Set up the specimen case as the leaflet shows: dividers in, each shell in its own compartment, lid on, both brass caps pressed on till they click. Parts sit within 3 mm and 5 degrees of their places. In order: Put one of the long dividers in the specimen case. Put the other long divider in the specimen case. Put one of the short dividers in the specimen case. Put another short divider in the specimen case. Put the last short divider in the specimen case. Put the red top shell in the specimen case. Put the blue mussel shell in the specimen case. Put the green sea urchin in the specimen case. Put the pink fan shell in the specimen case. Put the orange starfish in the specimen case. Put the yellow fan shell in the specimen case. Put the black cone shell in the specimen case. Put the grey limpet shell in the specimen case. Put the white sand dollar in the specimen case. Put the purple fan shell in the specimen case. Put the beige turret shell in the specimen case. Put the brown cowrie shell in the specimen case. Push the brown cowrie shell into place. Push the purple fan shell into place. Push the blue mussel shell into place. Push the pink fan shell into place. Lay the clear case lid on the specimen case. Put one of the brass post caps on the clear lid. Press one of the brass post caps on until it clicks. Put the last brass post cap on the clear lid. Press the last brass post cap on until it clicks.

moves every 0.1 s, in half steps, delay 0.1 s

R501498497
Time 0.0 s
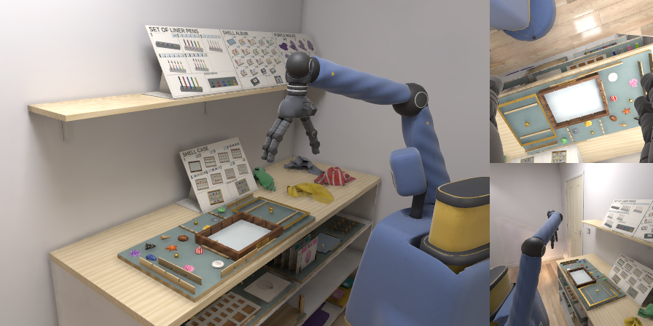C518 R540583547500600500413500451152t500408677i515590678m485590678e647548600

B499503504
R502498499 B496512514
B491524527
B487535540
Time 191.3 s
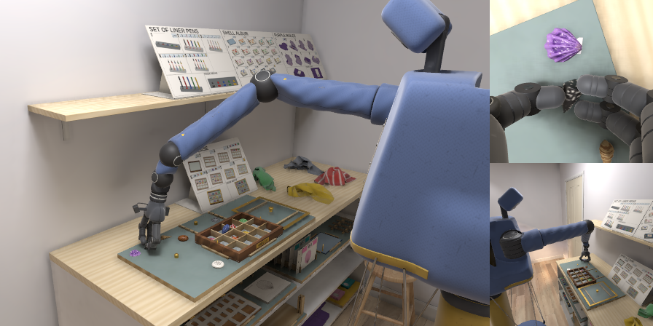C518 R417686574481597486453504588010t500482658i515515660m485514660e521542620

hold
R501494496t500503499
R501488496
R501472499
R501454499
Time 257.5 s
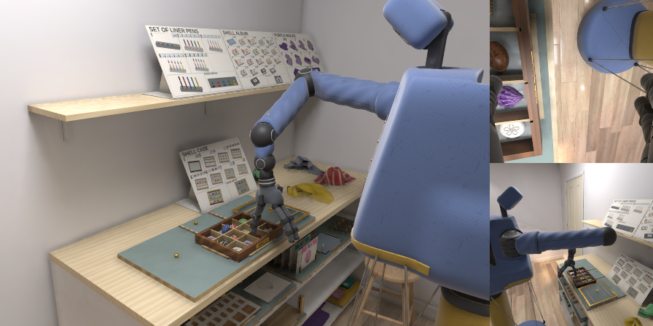C518 R532669577516598487573479435152t500408676i515590678m485590678e568543672

R505518518
R503516508501502501500
R501510499501506501500
R500502492500510500500
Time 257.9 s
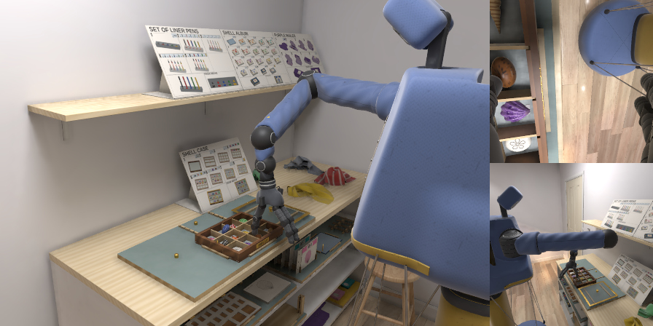C518 R532673581516598486573479435152t500408676i515590678m485590678e571545674

R501498490500510500500
R501494493500506500500
R500490494
R497480489
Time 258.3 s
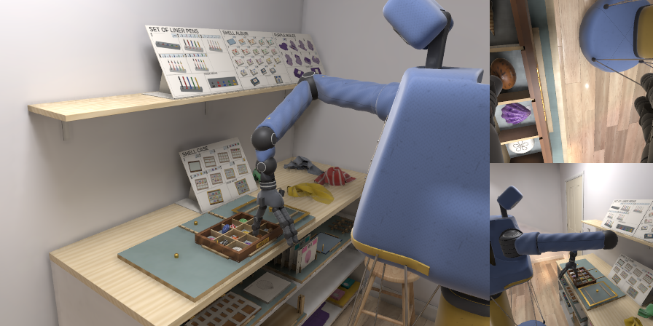C518 R532674580515598486569479431152t500408676i515590678m485590678e572546675

R494472480
R490478473
R488492472
R493498482
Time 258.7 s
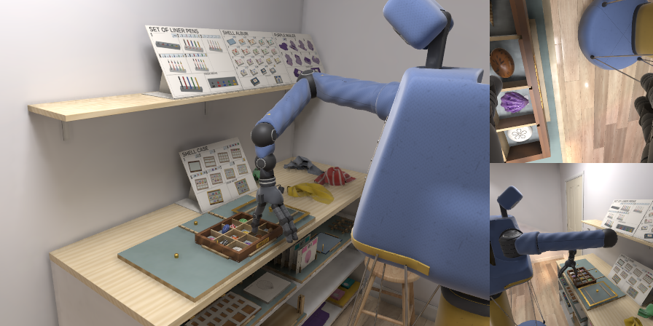C518 R531669577515598485569479431152t500408676i515590678m485590678e570544673

R497498492
hold
hold
R497492489500496500500
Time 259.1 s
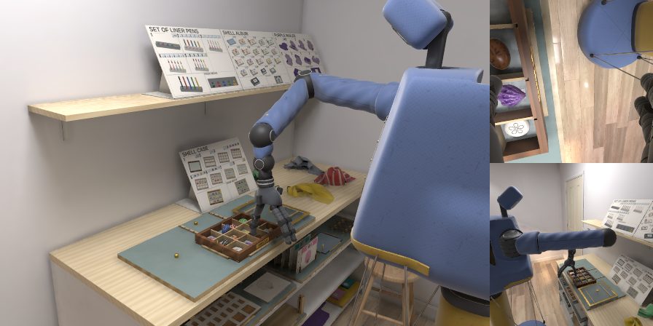C518 R530670575515598485569479431152t500408676i515590678m485590678e568544672

R488488478500492500500
R477490458500484500500
R468496444500476500500
R474502452501480501500
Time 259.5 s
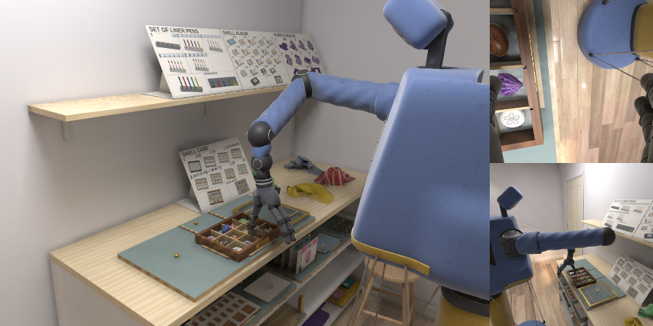C518 R527668570516598486573479435152t500408676i515590678m485590678e562544668

R484506471501488501500
R496506487
hold
R500498497500500500500
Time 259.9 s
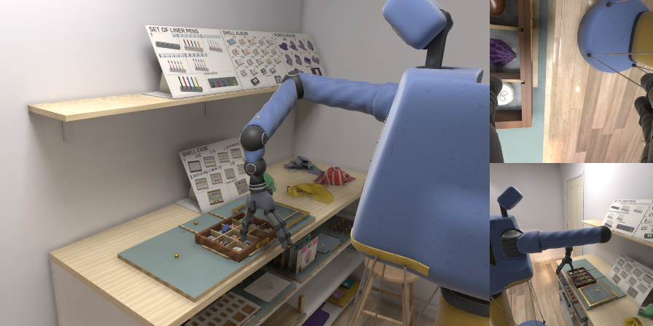C518 R523669563517598488580479443152t500408676i515590678m485590678e554545661

hold
R500498497
R506496508
R512498520
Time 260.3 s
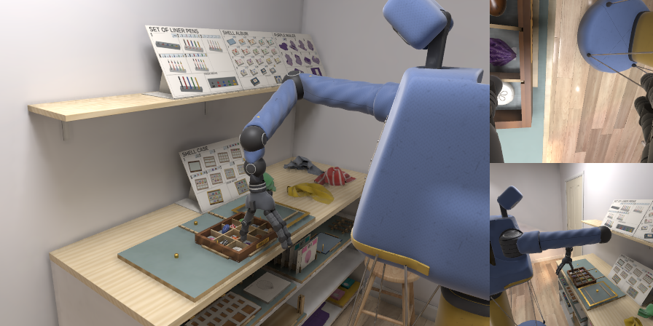C518 R523669563517598488580479443152t500408676i515590678m485590678e554545661

R512518520
R509538511
R504534504
R501518501500498500500
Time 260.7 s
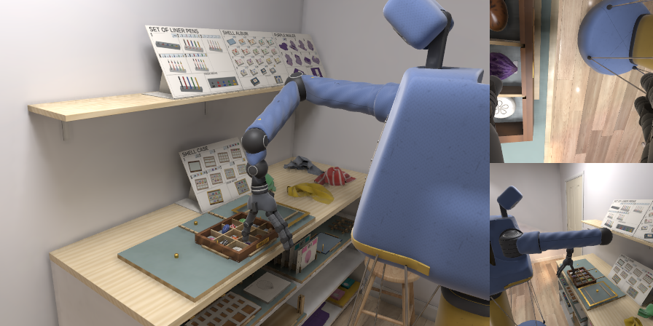C518 R525674567517598488580479443152t500408676i515590678m485590678e557548664

R506506503500492500500
R511500508500488500500
R513498512500486500500
R512500511500488500500
